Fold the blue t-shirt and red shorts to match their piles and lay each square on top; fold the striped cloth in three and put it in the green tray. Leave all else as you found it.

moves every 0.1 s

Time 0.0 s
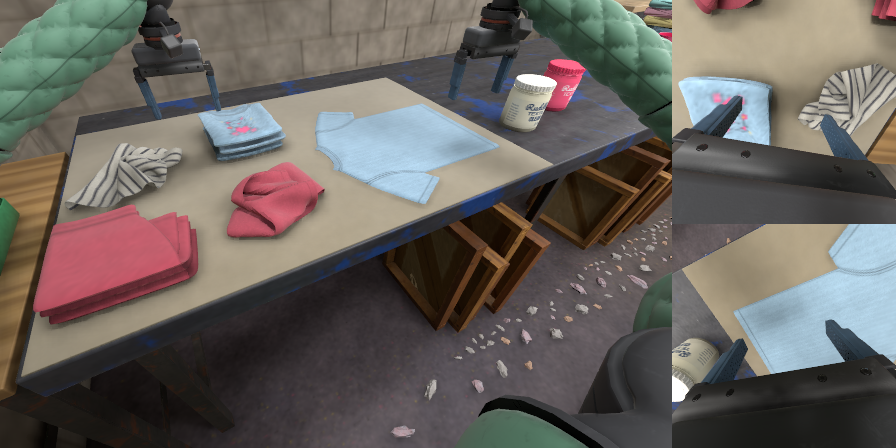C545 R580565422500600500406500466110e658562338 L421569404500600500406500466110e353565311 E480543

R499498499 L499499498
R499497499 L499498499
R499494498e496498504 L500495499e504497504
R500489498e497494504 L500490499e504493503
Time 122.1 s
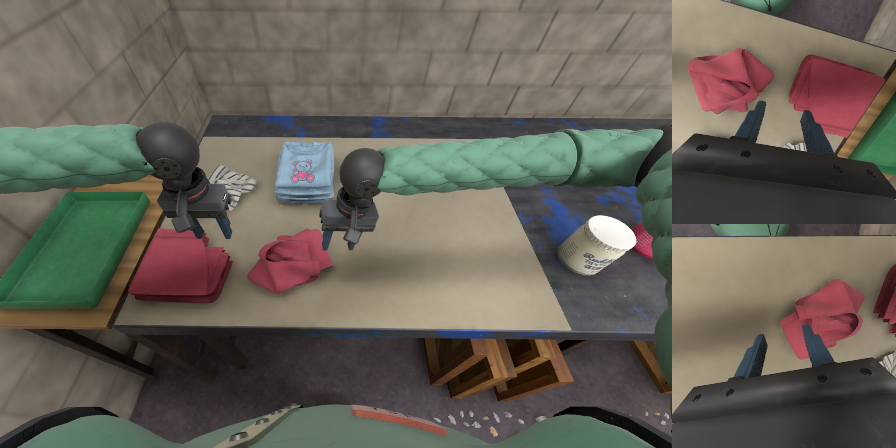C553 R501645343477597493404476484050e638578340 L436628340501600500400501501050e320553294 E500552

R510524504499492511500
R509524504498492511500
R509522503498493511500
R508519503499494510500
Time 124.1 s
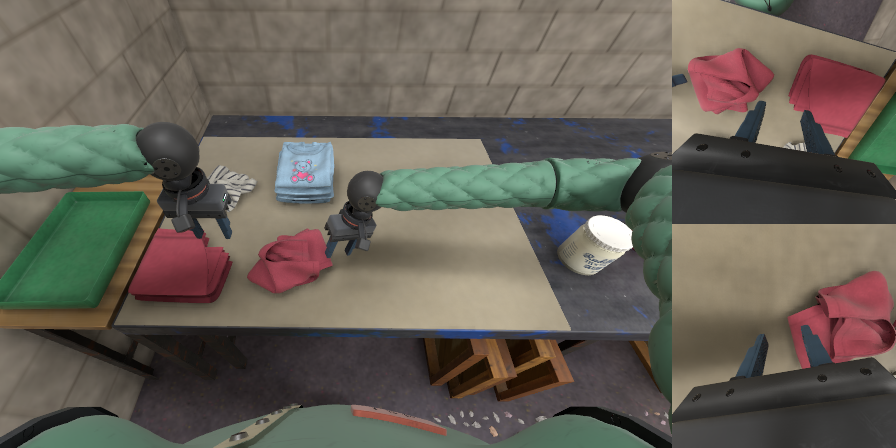C553 R501666352473596489410471467047e639589336 L436628340501600500400501501050e320553294 E500552

R491511501504500491497
R492512499503500491497e472500518
R493511498503500492497
R494510497503500494500
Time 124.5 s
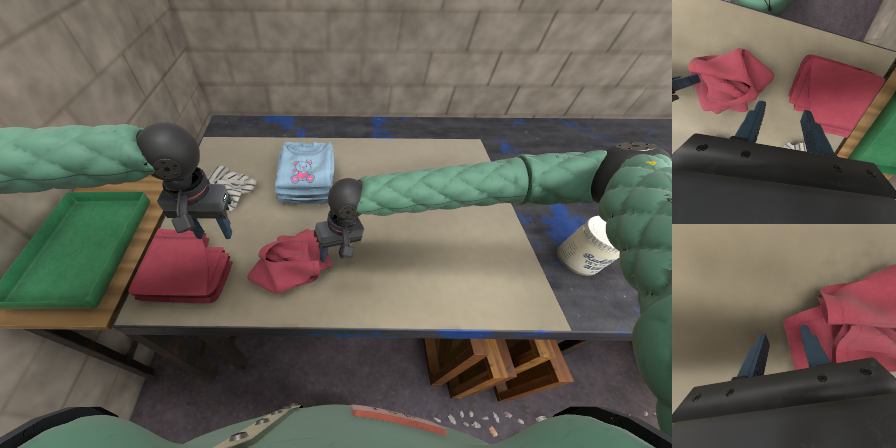C553 R497672352484599494408483465044e629589342 L436629340501600500400501501050e320554294 E500552

R496509495502500495500
R498507496502500496500
R499503497
hold
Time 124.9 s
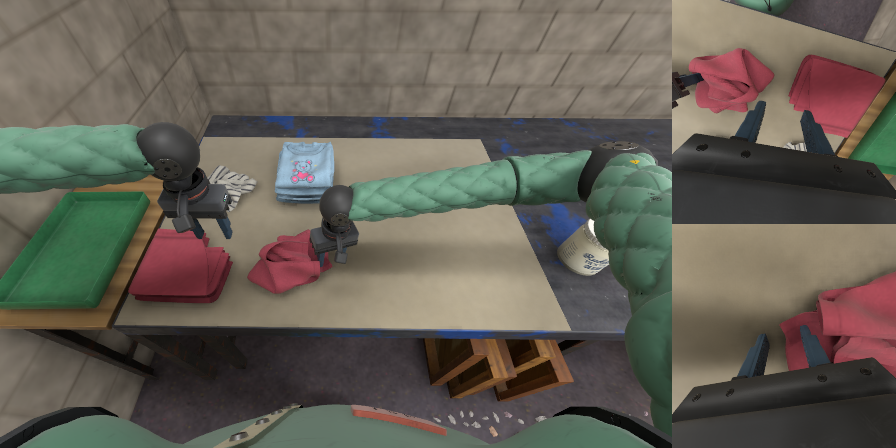C553 R496674351489599496407488465044e625590345 L436629340501600500400501501050e320554294 E500552

hold
hold
R499500498499500501494
R498500497499500503488
R497500497499500504500
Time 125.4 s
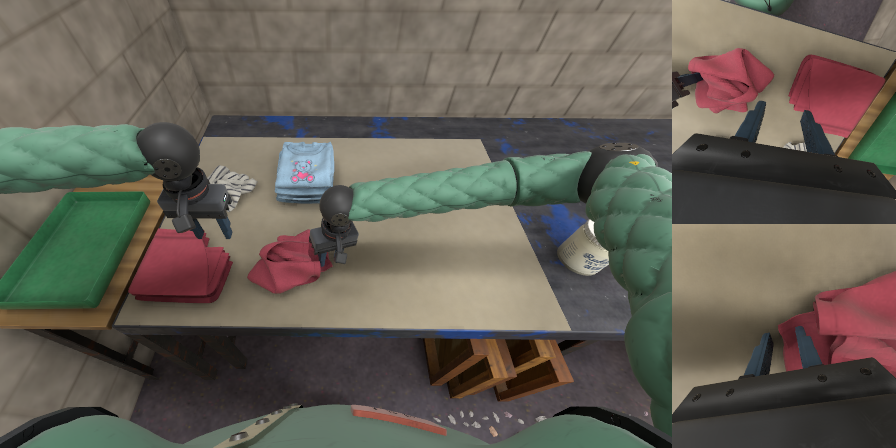C553 R496674351487599495407486465033e625591344 L436629340501600500400501501050e320554294 E500552

R497500498499500503493
R496500497498500504500
R496500498498500505493
R496500497498500505500
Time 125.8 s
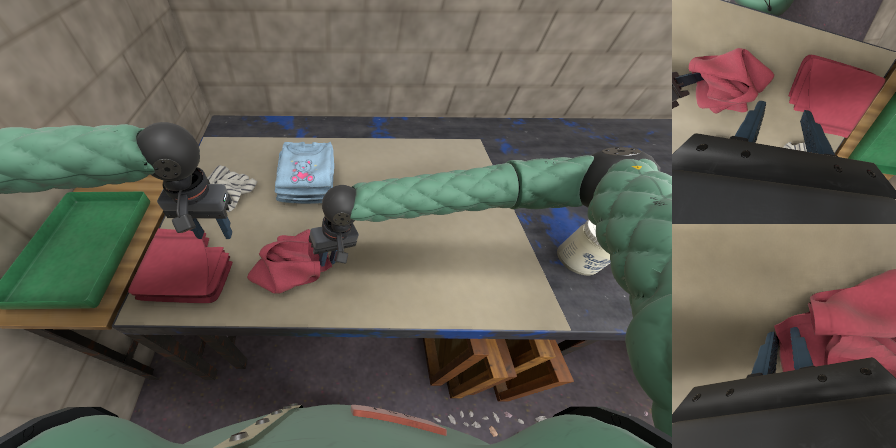C553 R494674351482598493408481466019e626592343 L436629340501600500400501501050e320554294 E500552

R496500498498500505490
R496500497499500504490
R497499498500500503495
R497499497500500501495
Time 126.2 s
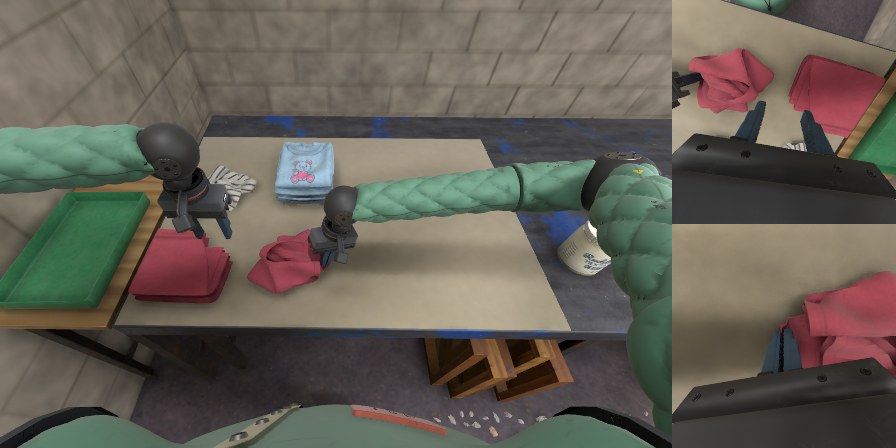C553 R492674350478597492409476466003e627594342 L436629340501600500400501501050e320554294 E500552

R498498498
hold
R499499499
R500499499
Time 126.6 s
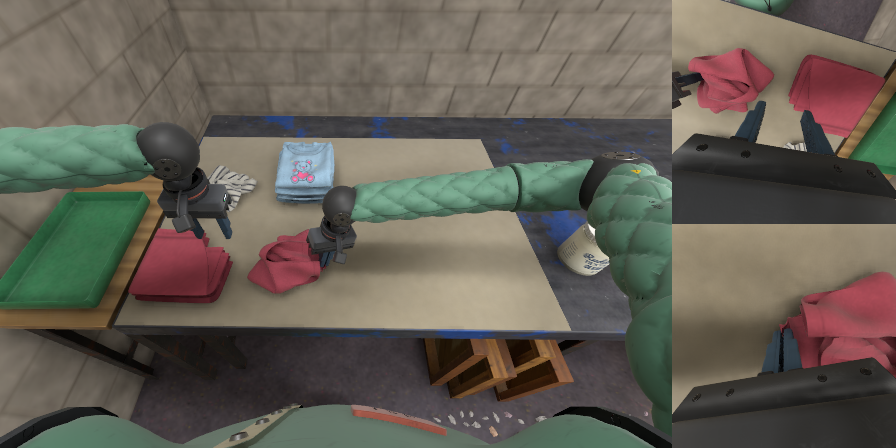C553 R492674350478597492409477466003e627594342 L436629340501600500400501501050e320554294 E500552

hold
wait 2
R500492499501500499500
R499483499501500497500
R498476500502500496500e489483512
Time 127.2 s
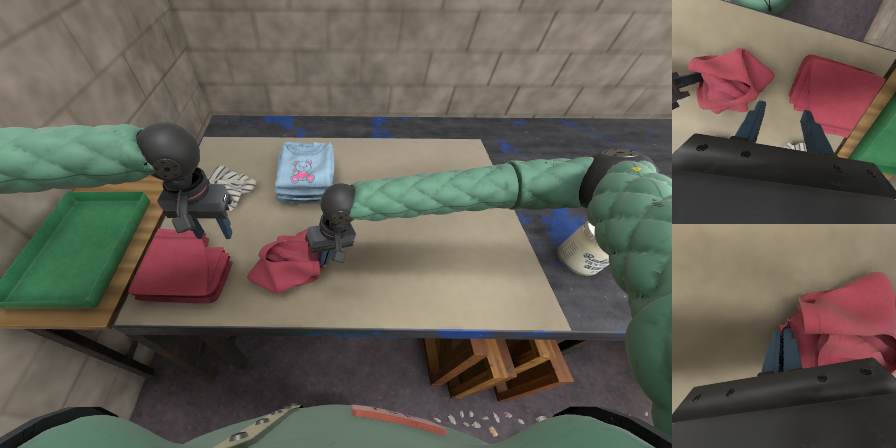C553 R491672350479597492409478466003e625592343 L436629340501600500400501501050e320554294 E500552

R498475499502500495500
R498471500502500494500
R498467500502500493500
R499465501503500493500
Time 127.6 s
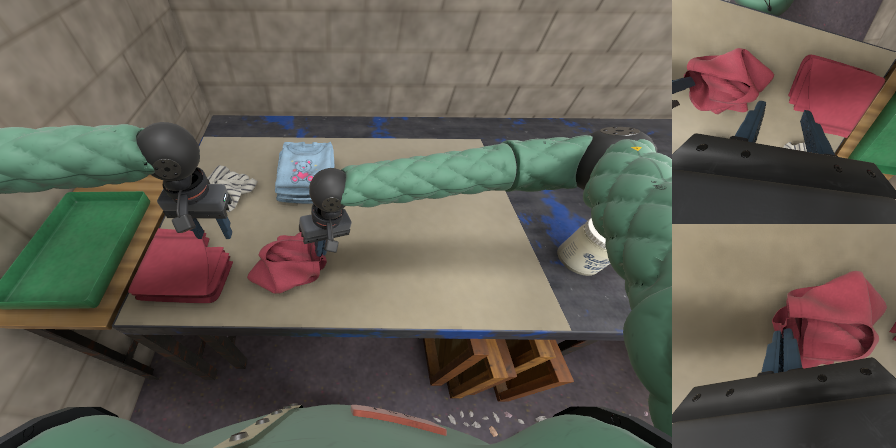C553 R490660350488599495407487466003e621584348 L436629340501600500400501501050e320554294 E500552

R500463501503500492500
R501460501503499492500e484471514
R500456502503498493500e484469513
R501454503502496495500e492470509
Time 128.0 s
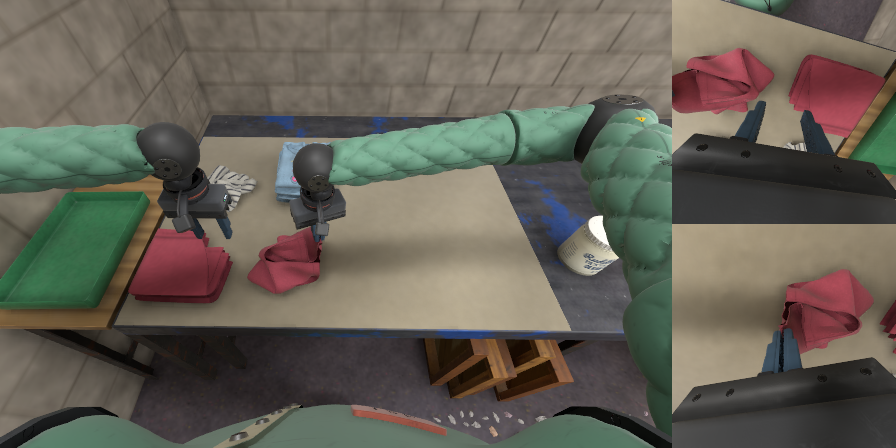C553 R490644351498600500407498464003e616572354 L436629340501600500400501501050e320554294 E500552

R503453503500493498500e498471505
R506450504500491499500
R508449505500490500500
R510448506500490500500
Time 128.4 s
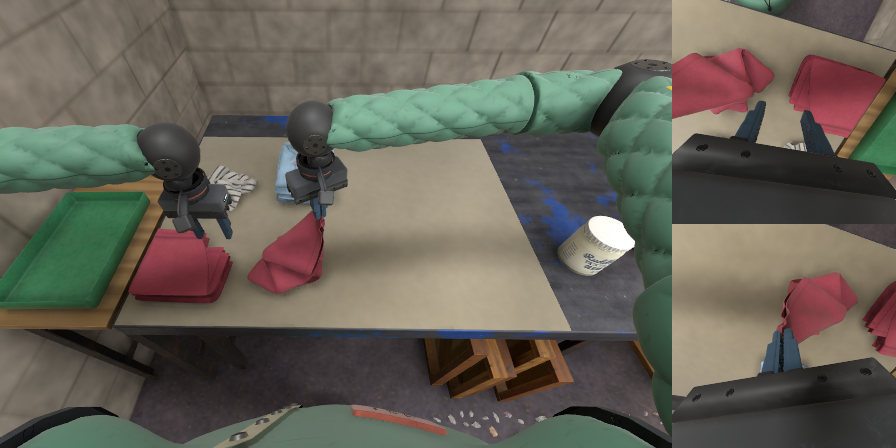C553 R492624353500600500412501453003e617560355 L436629340501600500400501501050e320554294 E500552

R511447507500491500500
R512446508500491500500e509470496 Le501502502
R512448508500490500500e510471495
R514449509500490500500e509473494
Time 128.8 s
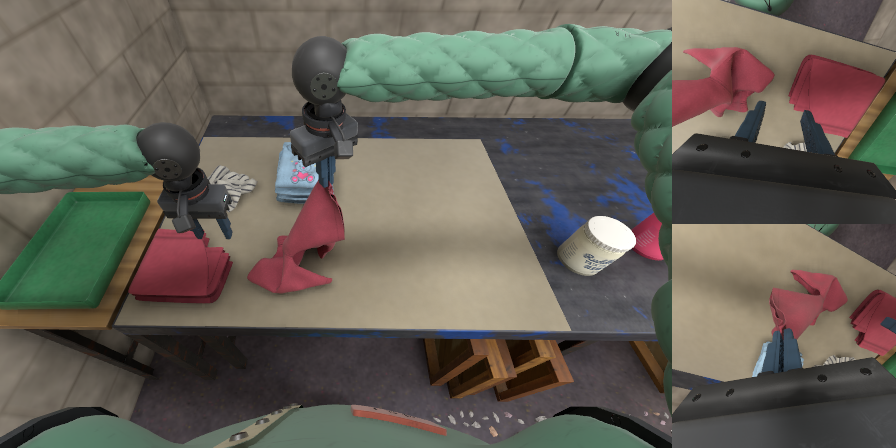C553 R496602357500600501419500442003e622547352 L436628340501600500400501501050e320554294 E500552

R515453507501490499500
R517453508504491499500
R519456508506491499500
R522457509507491499500
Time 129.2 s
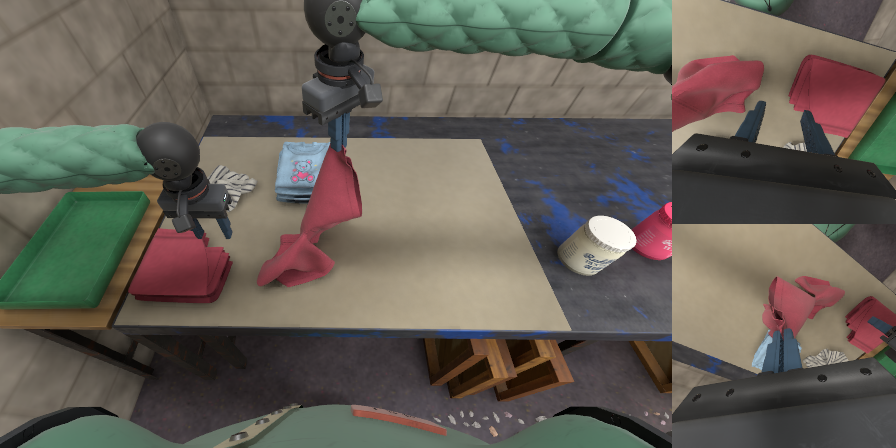C553 R502584360501600505427504431003e627537349 L436628340501600500400501501050e320554294 E500552

R524458509507492499500
R526462508506492498500e518481486
R526463508506492498500
R526466508505493499500
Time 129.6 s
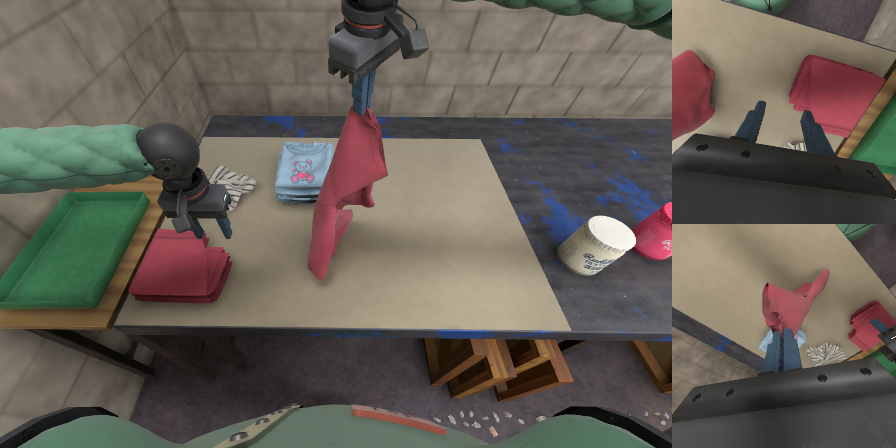C553 R512568365501599514436512424003e636528342 L436628340501600500400501501050e320554294 E500552

R527469507505494499500
R526471507505494499500
R524474506505494499500
R523476506504495499500
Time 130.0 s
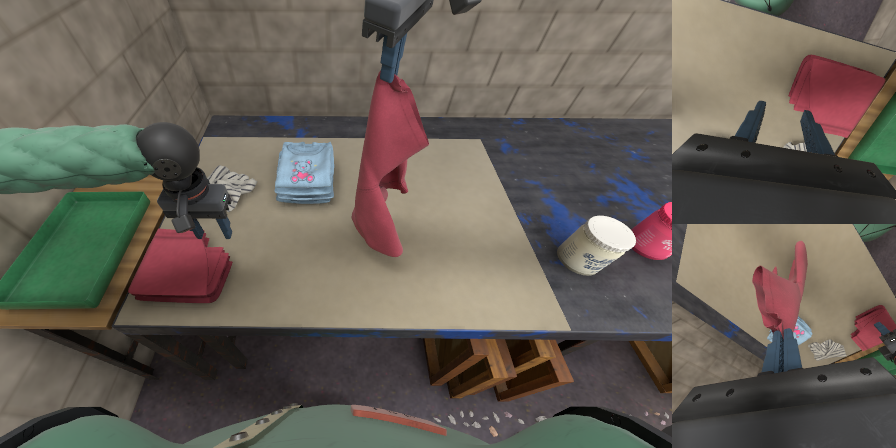C553 R522557368501598521444518419003e644525335 L436629340501600500400501501050e320554294 E500552

R521479505504495499500
R519481505503496499500
R516485504503497500500
R510490502502498500500
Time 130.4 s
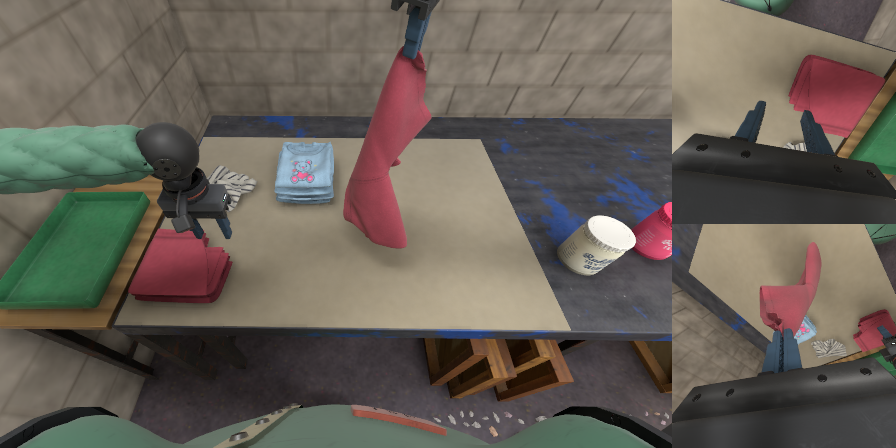C553 R530549371501597525449522417003e649523330 L435629340501600500400501501050e320554294 E500552

hold
hold
hold
hold
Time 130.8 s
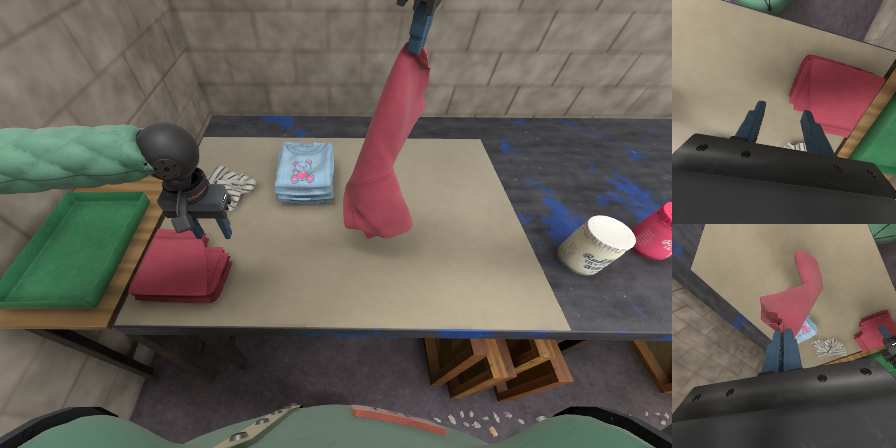C553 R530549371501597526449523417003e650523330 L435629340501600500400501501050e320554294 E500552

hold
R502498498
hold
hold
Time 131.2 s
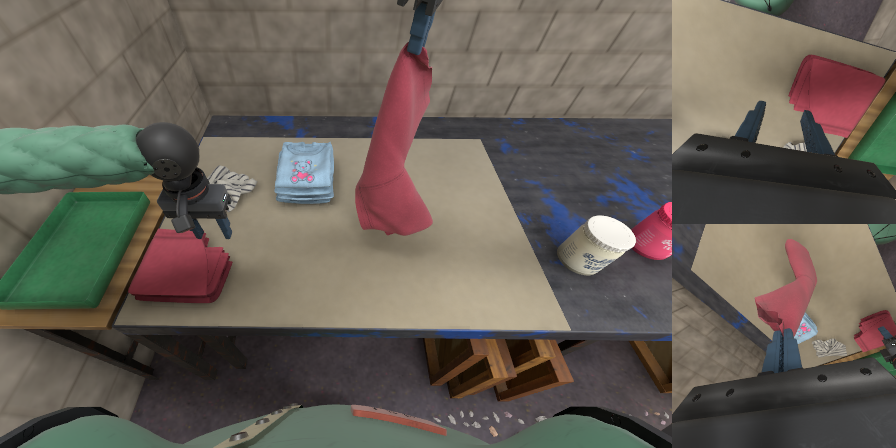C553 R531548371501597526449523417003e650523330 L435629340501600500400501501050e320554294 E500552

hold
hold
hold
hold
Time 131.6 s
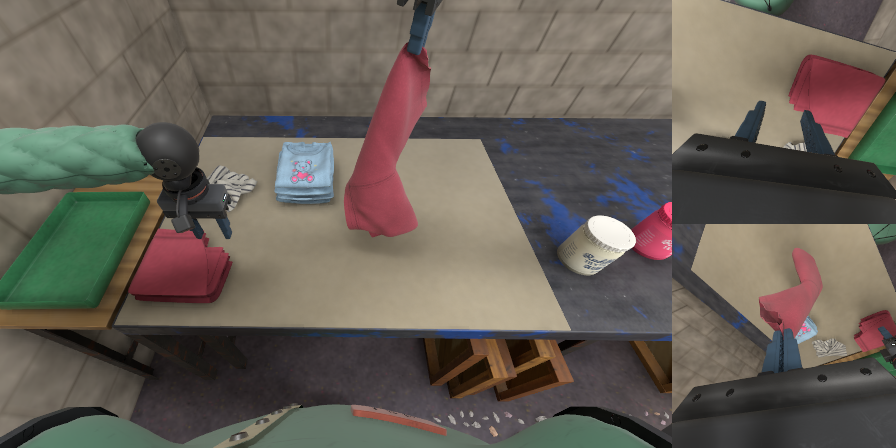C553 R531548371501597526449523417003e650523330 L435629340501600500400501501050e320554294 E500552

hold
hold
hold
hold
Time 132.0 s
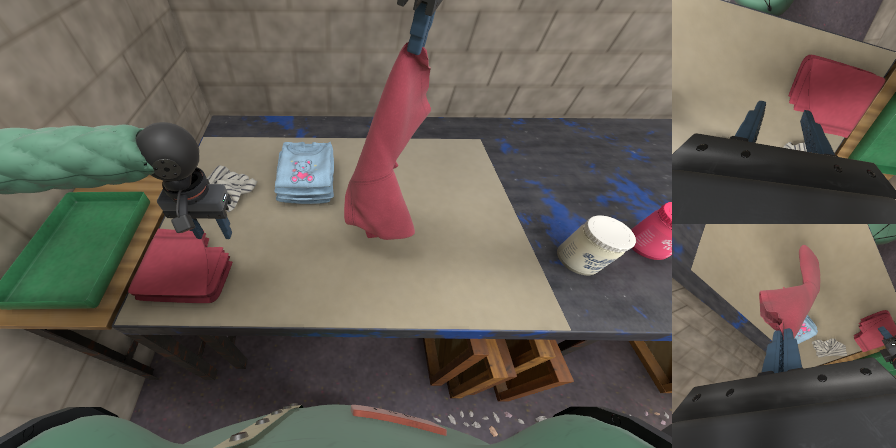C553 R531548371501597526449523417003e650523330 L435629340501600500400501501050e320554294 E500552

hold
hold
hold
hold
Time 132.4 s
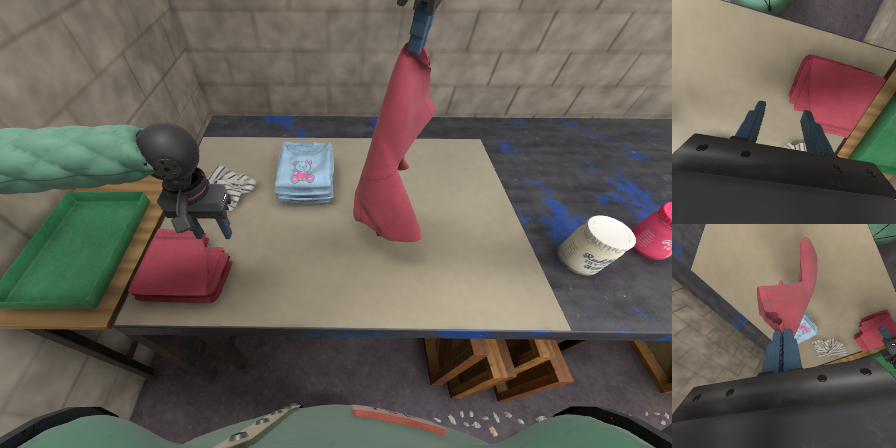C553 R531548371501597526449523417003e650523330 L435629340501600500400501501050e320554294 E500552

hold
hold
hold
hold
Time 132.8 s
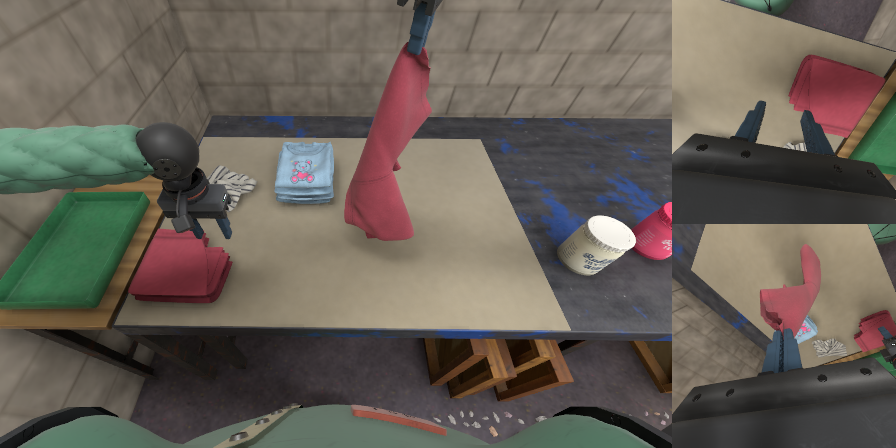C553 R531548371501597526449523417003e650523330 L435629340501600500400501501050e320554294 E500552

hold
hold
hold
hold
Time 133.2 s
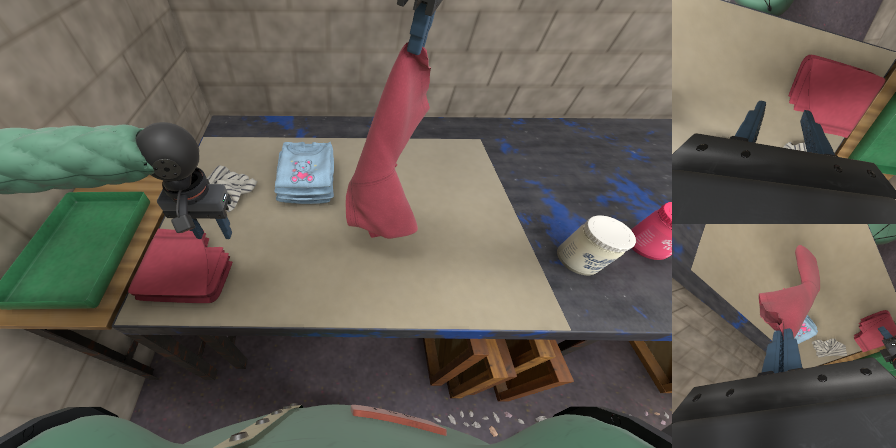C553 R531548371501597526449523417003e650523330 L435629340501600500400501501050e320554294 E500552

hold
hold
hold
hold
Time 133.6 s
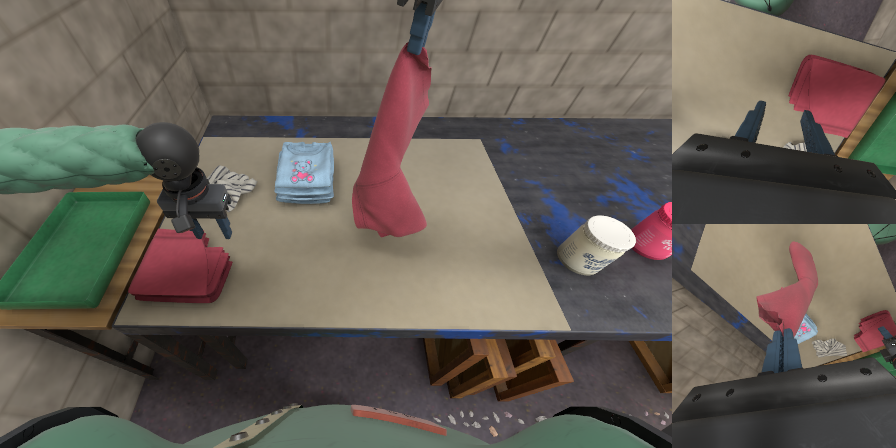C553 R531548371501597526449523417003e650523330 L435629340501600500400501501050e320554294 E500552

hold
hold
hold
hold
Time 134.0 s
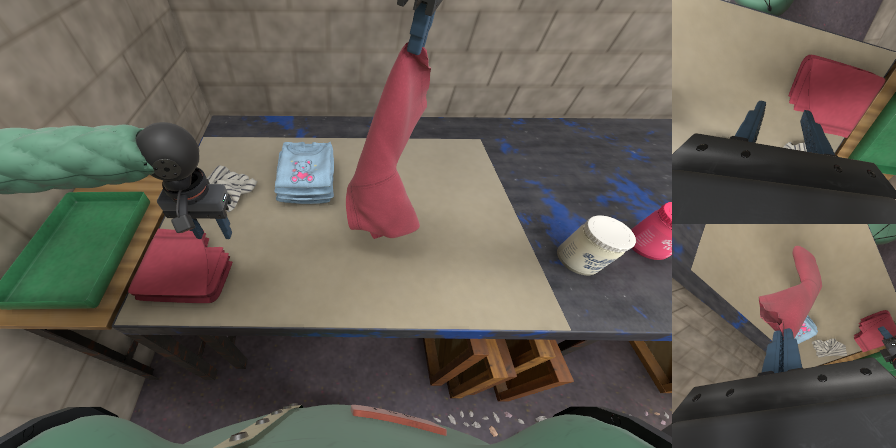C553 R531548371501597526449523417003e650523330 L435629340501600500400501501050e320554294 E500552

hold
hold
hold
hold
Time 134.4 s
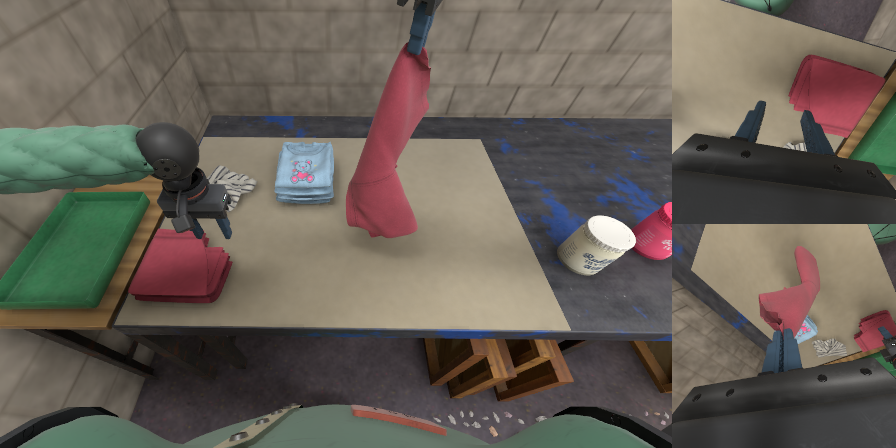C553 R531548371501597526449523417003e650523330 L435629340501600500400501501050e320554294 E500552

hold
hold
hold
hold
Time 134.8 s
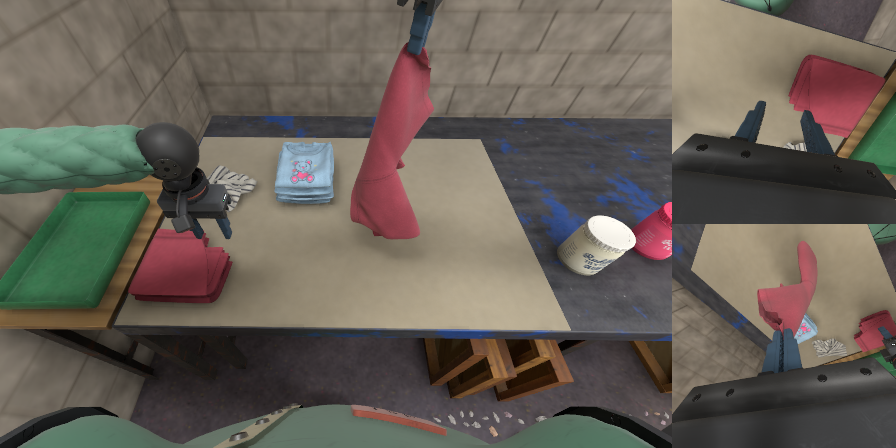C553 R531548371501597526449523417003e650523330 L435629340501600500400501501050e320554294 E500552

hold
hold
hold
hold
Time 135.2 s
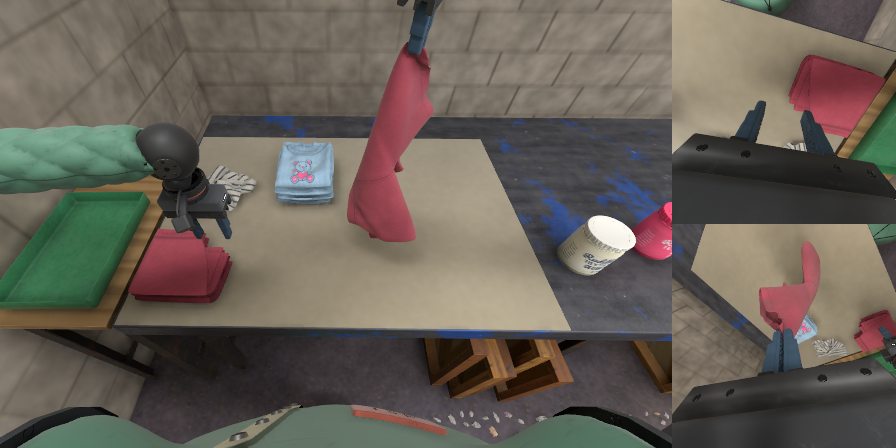C553 R531548371501597526449523417003e650523330 L435629340501600500400501501050e320554294 E500552

hold
hold
hold
hold
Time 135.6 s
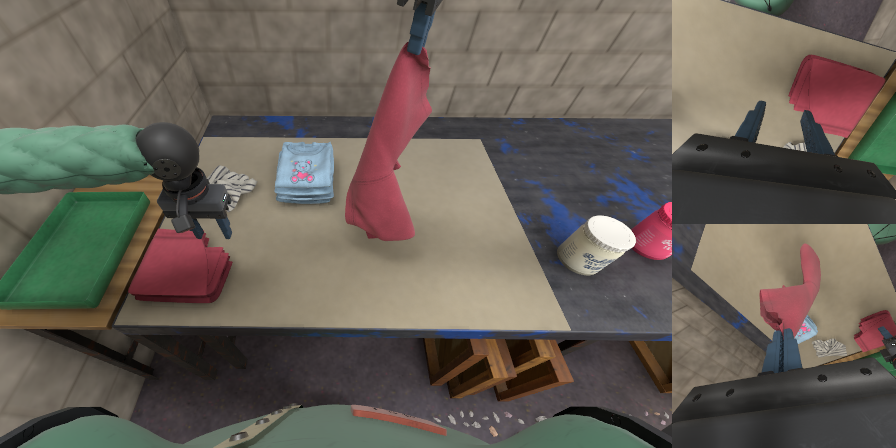C553 R531548371501597526449523417003e650523330 L435629340501600500400501501050e320554294 E500552

hold
hold
hold
hold
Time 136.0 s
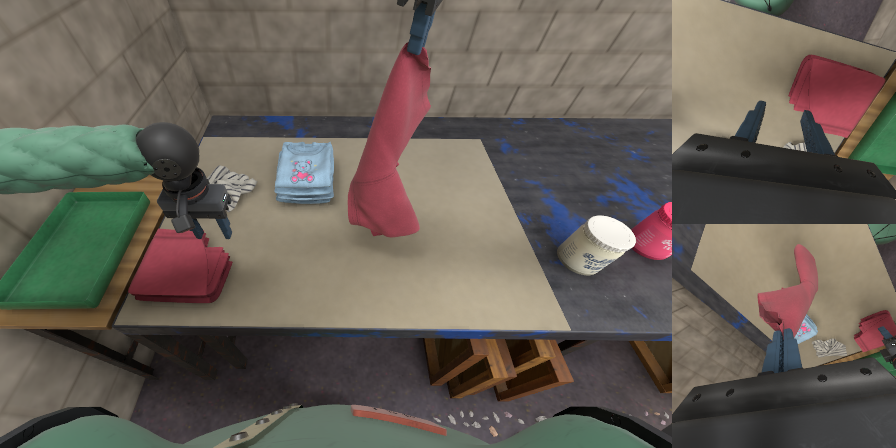C553 R531548371501597526449523417003e650523330 L435629340501600500400501501050e320554294 E500552

hold
hold
hold
hold
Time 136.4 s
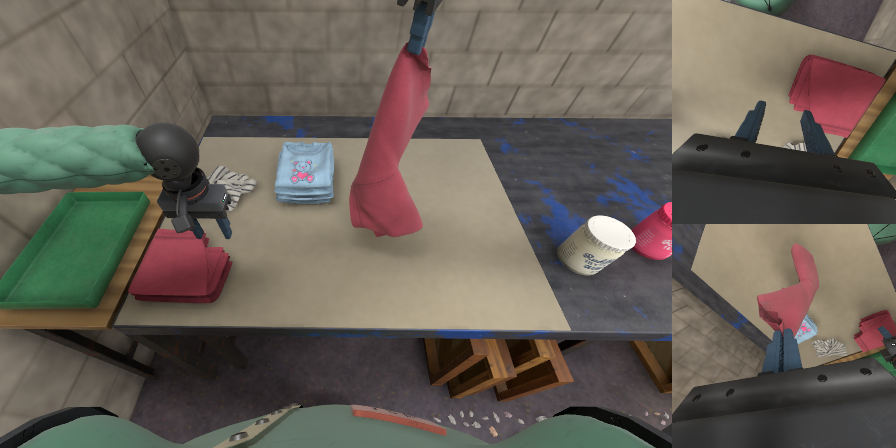C553 R531548371501597526449523417003e650523330 L435629340501600500400501501050e320554294 E500552

hold
hold
hold
hold
